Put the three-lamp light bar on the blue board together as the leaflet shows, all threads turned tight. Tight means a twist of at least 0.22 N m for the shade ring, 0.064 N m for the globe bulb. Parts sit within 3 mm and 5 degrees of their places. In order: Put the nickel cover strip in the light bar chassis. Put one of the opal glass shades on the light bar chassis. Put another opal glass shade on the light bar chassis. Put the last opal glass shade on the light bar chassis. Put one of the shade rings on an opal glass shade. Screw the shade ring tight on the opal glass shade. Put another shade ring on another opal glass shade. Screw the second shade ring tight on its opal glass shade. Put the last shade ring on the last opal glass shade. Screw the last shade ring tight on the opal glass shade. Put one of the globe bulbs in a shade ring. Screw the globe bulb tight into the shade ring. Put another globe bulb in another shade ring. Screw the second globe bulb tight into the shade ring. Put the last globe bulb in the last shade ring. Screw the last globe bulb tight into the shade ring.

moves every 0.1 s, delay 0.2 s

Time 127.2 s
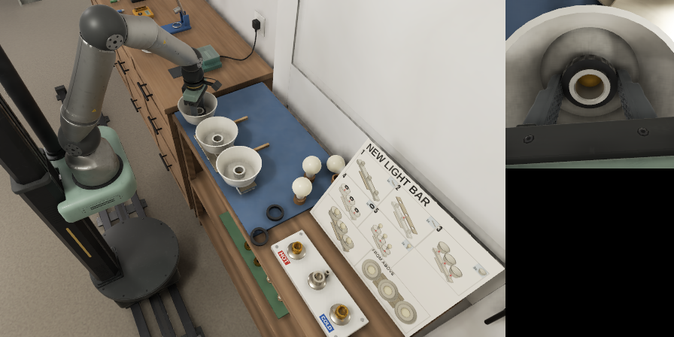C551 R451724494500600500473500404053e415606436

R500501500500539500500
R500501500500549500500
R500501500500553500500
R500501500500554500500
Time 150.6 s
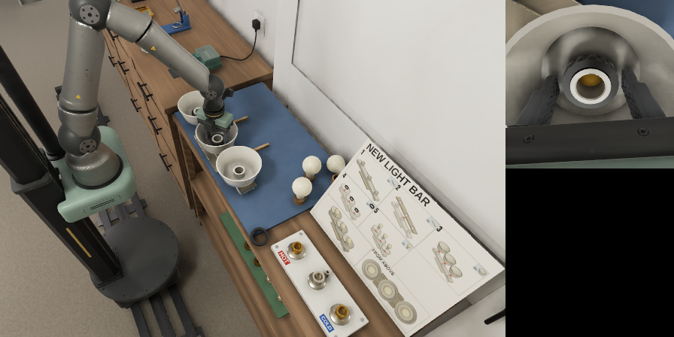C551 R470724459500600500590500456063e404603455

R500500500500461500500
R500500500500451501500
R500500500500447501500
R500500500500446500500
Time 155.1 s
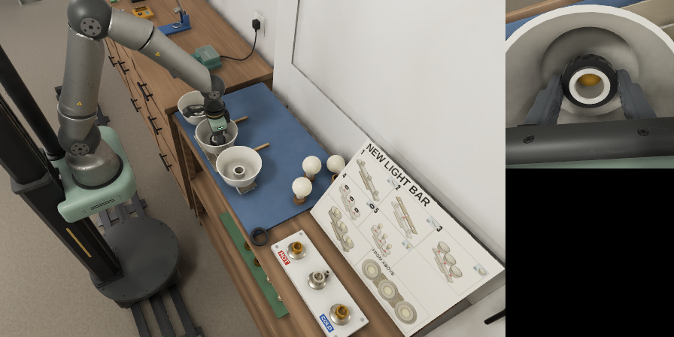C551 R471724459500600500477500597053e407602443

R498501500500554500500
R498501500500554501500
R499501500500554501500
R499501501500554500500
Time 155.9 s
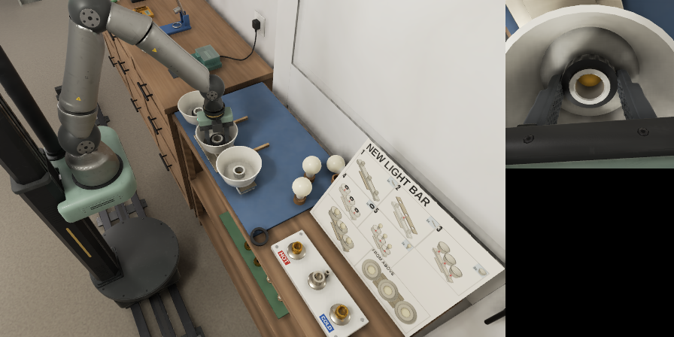C551 R471724458500600500599500513053e405603452

R499501501500520501510
R499501501500509500500
R500500500
R500499500500500500500
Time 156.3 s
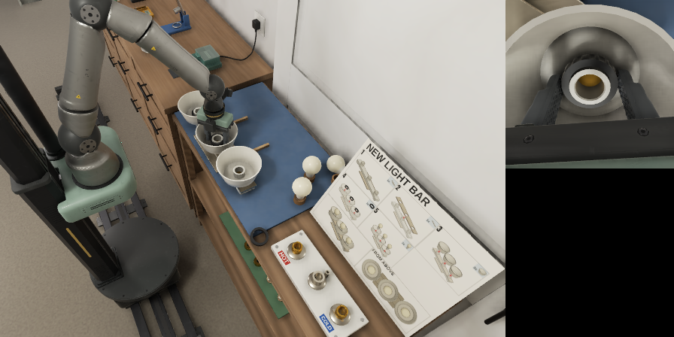C551 R470724459500600500591500458063e404604455

hold
hold
hold
R500501500500487500500
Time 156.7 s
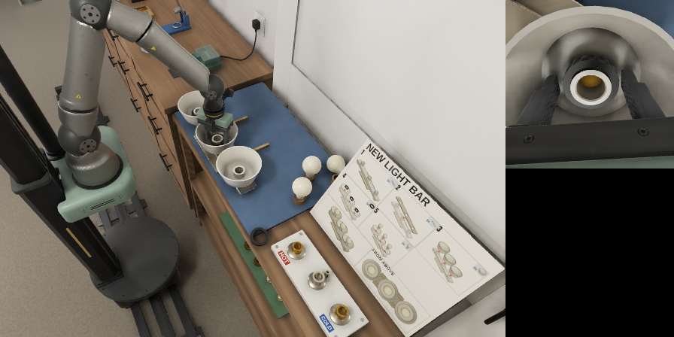C551 R470724459500600500590500456063e404604455

R500501500500473500500
R500500499500460500500
R500499500500451500500
R500500500500447500500
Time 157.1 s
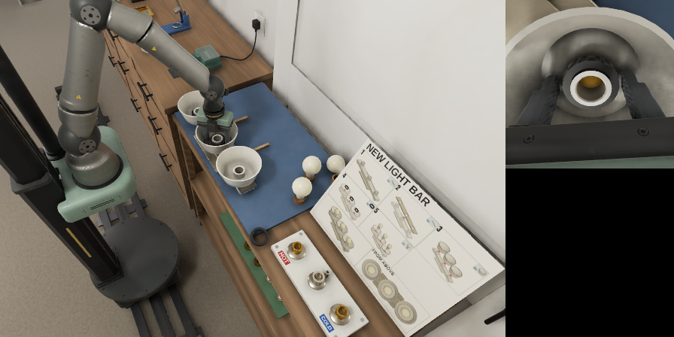C551 R470724459500600500599500483063e405604454

R500500500500446501500
R500500500500446501500
R501500500500446500500
R500500500500446500500
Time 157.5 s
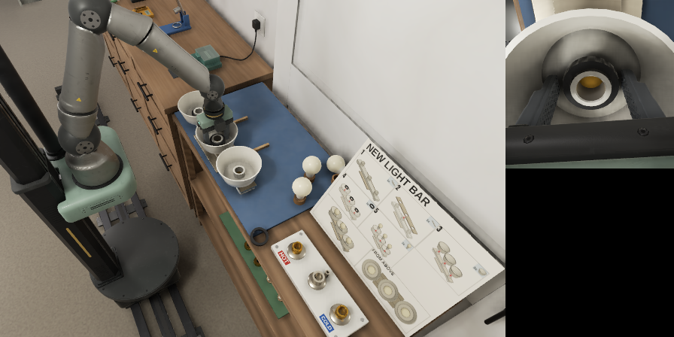C551 R470724459500600499580500560063e406603450

R500500500500446500500
R500500500500446500500
R500500500500446501500
R500500500500446501500
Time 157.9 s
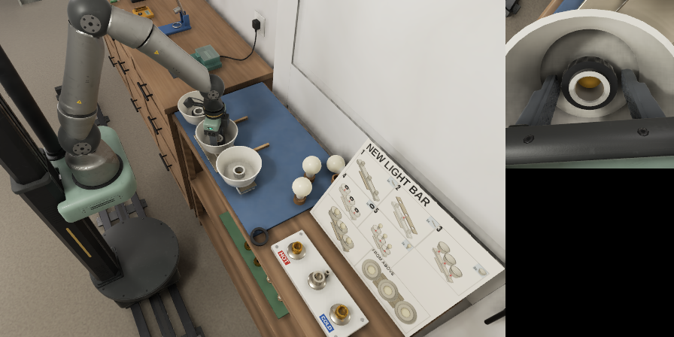C551 R470724459501600499509501600063e407603445

R500500500500447500500
R500500500500446500500
R500500500500446500500
R500500500500446501500
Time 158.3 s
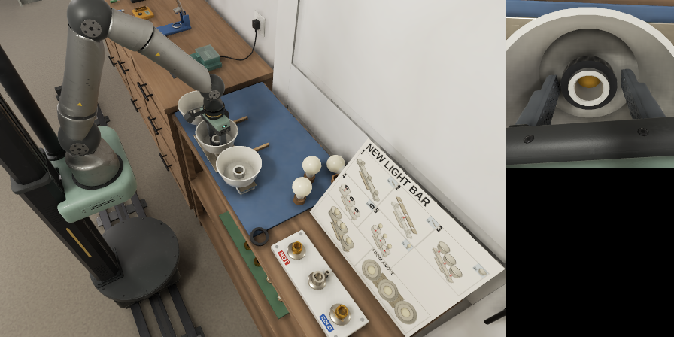C551 R470724459500600499433501574063e408602442

R500500500500446501500
R500500500500447500500
R500500499501447500500
R500500500501446500500
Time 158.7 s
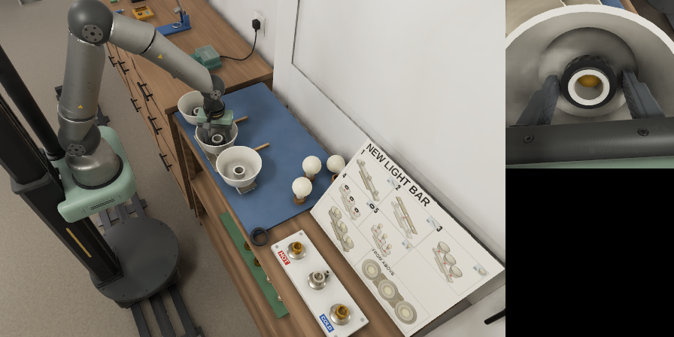C551 R470724459500600499400500500063e409603438

R501500500500449500500
R500500500500463500500
R500500500500480500500
R500500500500491500500
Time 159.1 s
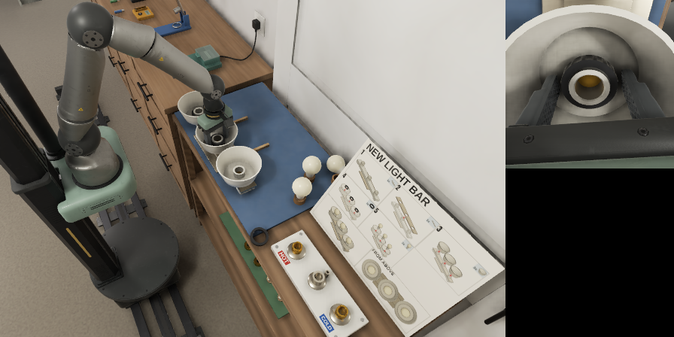C551 R470724459500600500429500430063e410603434

hold
hold
R500500500500501500481
hold
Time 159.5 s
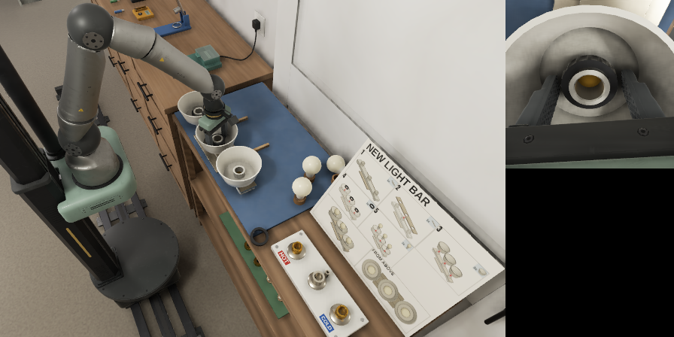C551 R471724459500600500439500421063e411603433

hold
hold
R499500500500502500500
R499500500500513500500
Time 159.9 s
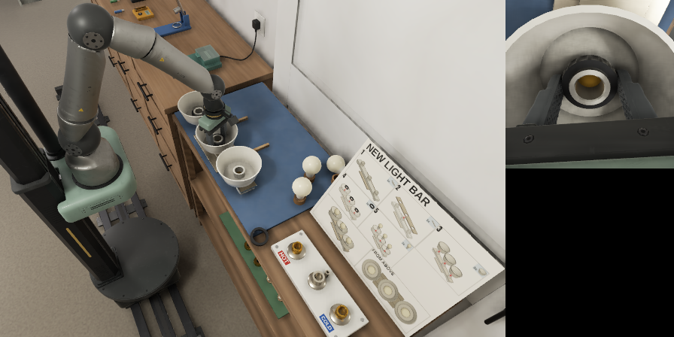C551 R471724459500600500438500421053e411603433

R499500500500526500500
R499500500500539500500
R499500500500549500500
R499500500500554500500
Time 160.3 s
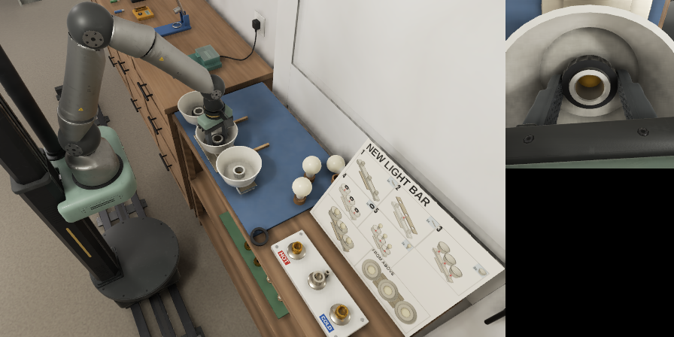C551 R471724459500600500419500442053e410603434

R499500500500555500500
R499500500500554500500
R499500500499555500500
R499500500499555500500
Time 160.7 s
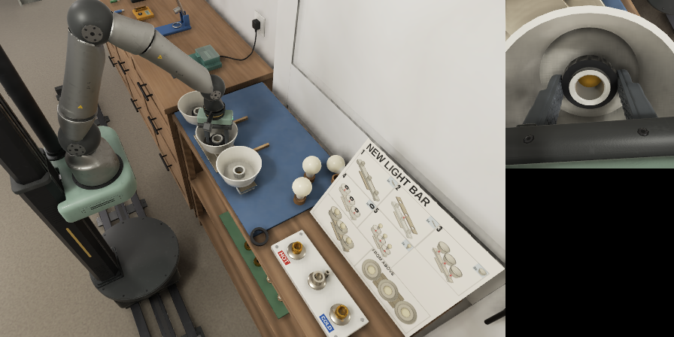C551 R471724459500600500402500519053e409603437

R499500500500554500500
R499500500500554500500
R499500500499555500500
R499500500499555500500
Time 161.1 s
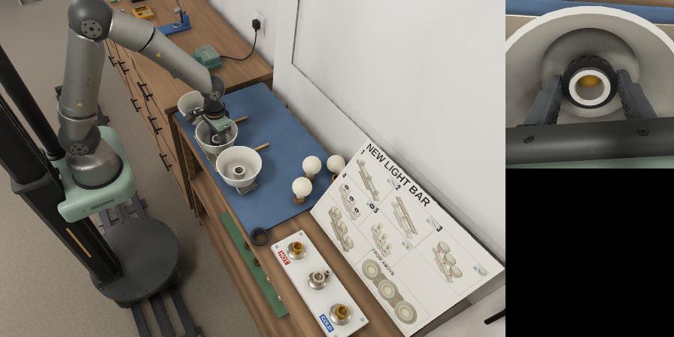C551 R471724459500600500448500585053e408603441

R499500500499555500500
R499500500499555500500
R499500500499554500500
R499500500499554500500
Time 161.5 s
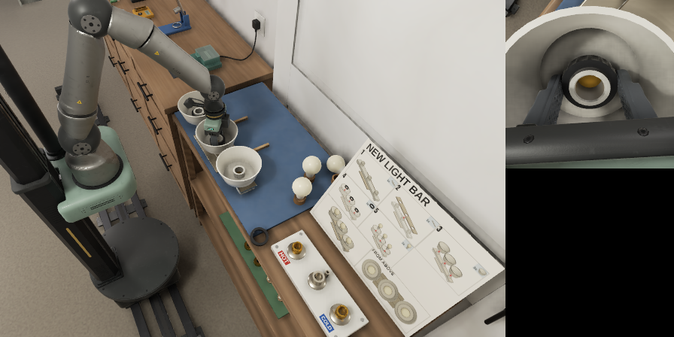C551 R471724459500600500528500596053e407603445

R499500500499554500500
R499500500499554500500
R499500500499554501500
R499500500500554501500
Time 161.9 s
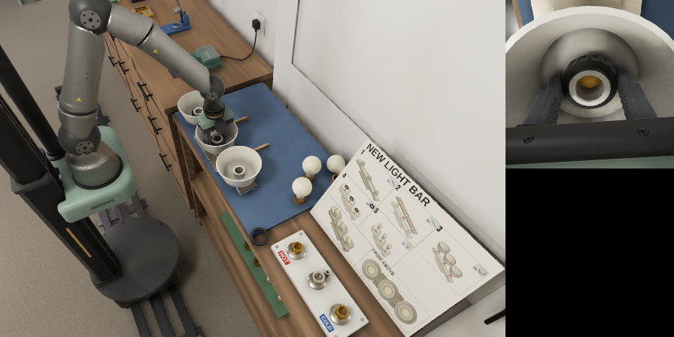C551 R471724459501600500590499543053e406603449

R499500500500551501500
R499500500500537501500
R499500500500520501510
R499500500500509501500
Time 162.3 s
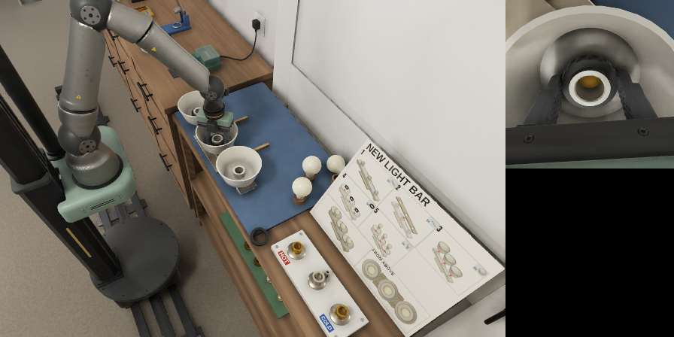C551 R471725459501600500595499467053e405604454

hold
hold
R500500500500497500500
R500500500500487500500
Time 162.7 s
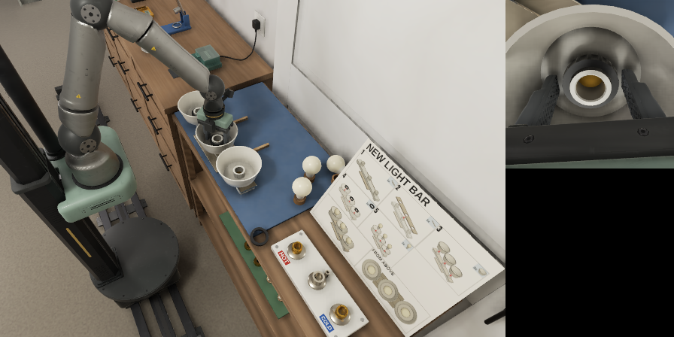C551 R470725459500600500590500456063e404604456

R500500500500474500500
R501500500500461500500
R500500500500451500500
R500500500500447500500
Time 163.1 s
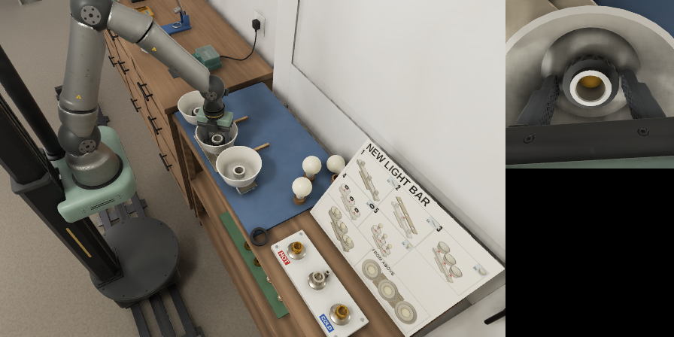C551 R470725459500600500599500483063e405604454

R500500500500446500500
R500500500500446500500
R500500500500446500500
R500500500500446501500
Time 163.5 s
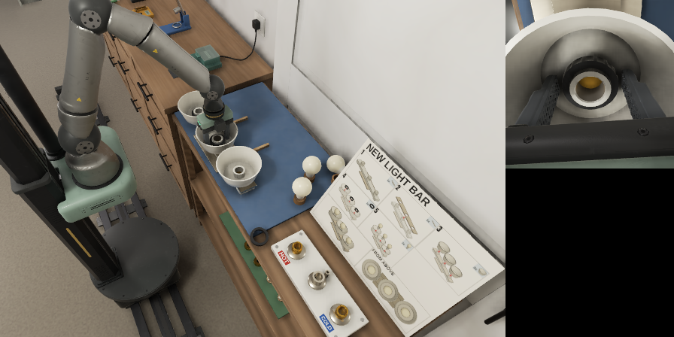C551 R470725459500600500580500560063e406603450

R500500500500446501500
R500500500500446500500
R500500500500446500500
R500500500500446500500
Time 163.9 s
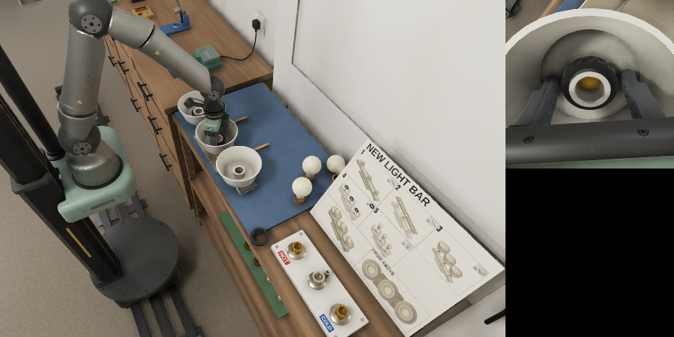C551 R470725459500600500509500600063e407603446

R500500500500446500500
R500500500500446501500
R500500500500447501500
R500500500500446500500
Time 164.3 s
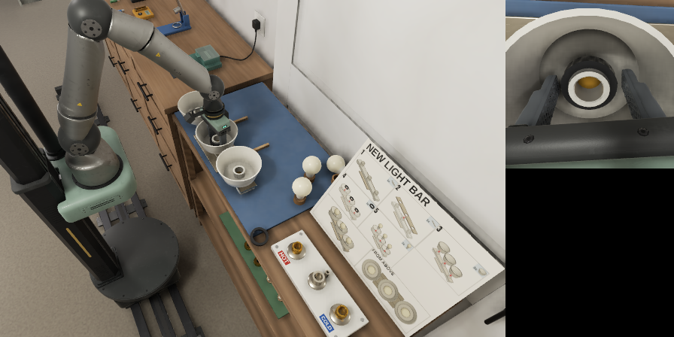C551 R470725459500600500432500574063e408603442

R500500500500446500500
R500500500500446500500
R500500500500446500500
R500500500500446500500
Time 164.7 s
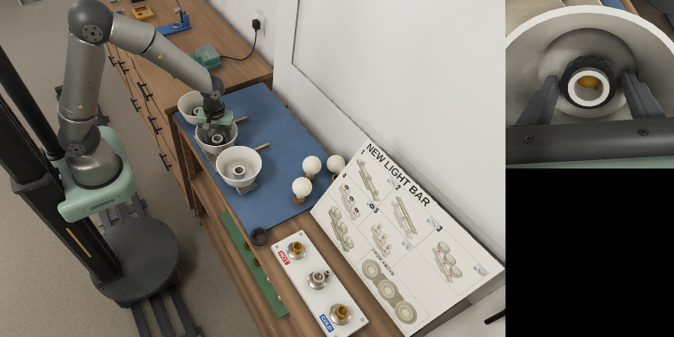C551 R470725459500600499400500499063e409603438

R500500500500447501500
R500500500500447501500
R500500500501449500500
R500500500501463500500
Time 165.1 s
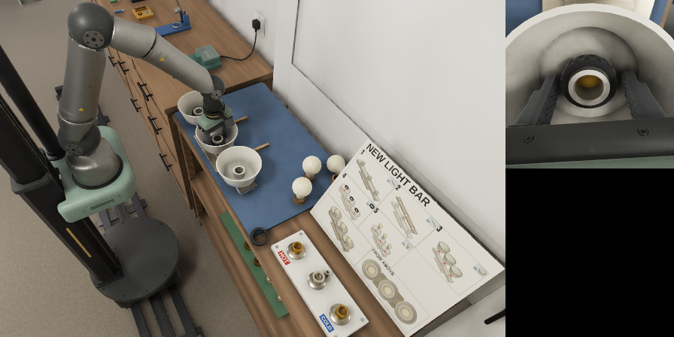C551 R470725459500600499433499426063e411603434

R500500500500480500500
R500500500500491500500
hold
hold
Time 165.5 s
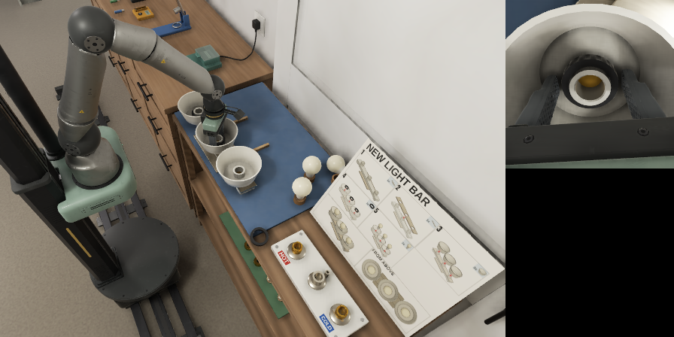C551 R470725459500600500475500403063e412604430

R500500500500501500480
hold
hold
R500500500
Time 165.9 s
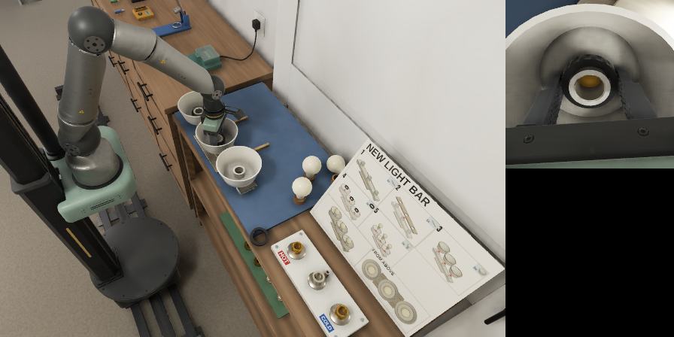C551 R470725459500600500476500403054e411603430

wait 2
R500500500500512500500
R500500500500525500500
R500500500500537500500
R500500500500545500500
R500500500500549500500
